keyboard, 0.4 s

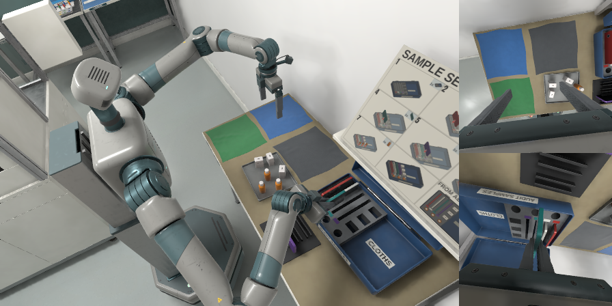R 190 931 478, 60 73 33, -48 0 88, 9. L 33 809 893, 0 100 0, 40 0 -91, 128. Base. Camera 1078, -14 77 63, 98 18 0

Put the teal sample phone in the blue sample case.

R> d59 f26 w30 e1 x9
